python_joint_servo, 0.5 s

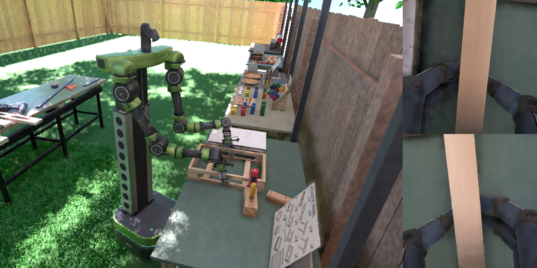R joints -22 24 71 40 -79 83, 619 65 823, 29 10 -95, 34 -94 1, 12, tips 0 -15 144, 12 14 145, -12 14 145. L joints 29 1 102 42 -92 80, 509 369 822, 29 11 -95, 34 -94 0, 12, tips 0 15 144, 12 -14 145, -12 -14 146. Torso joints 628. Base. Camera 1194 -1224 1867, -46 76 -46, 84 54 6
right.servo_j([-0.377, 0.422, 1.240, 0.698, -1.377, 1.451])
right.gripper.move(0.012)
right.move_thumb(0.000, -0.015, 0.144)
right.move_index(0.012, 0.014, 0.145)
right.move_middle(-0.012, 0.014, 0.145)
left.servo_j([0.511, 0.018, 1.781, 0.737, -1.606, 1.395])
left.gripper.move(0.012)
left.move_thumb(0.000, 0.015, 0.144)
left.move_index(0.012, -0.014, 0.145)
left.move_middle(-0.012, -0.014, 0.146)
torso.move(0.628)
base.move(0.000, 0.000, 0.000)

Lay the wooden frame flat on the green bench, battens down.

right.servo_j([-0.374, 0.427, 1.221, 0.702, -1.367, 1.440])
right.gripper.move(0.000)
right.move_thumb(0.000, 0.005, 0.135)
right.move_index(0.012, -0.003, 0.138)
right.move_middle(-0.012, -0.004, 0.137)
left.servo_j([0.513, 0.020, 1.768, 0.738, -1.600, 1.385])
left.gripper.move(0.000)
left.move_thumb(0.000, -0.005, 0.134)
left.move_index(0.012, 0.003, 0.137)
left.move_middle(-0.012, 0.004, 0.138)
base.move(0.000, 0.000, 0.001)
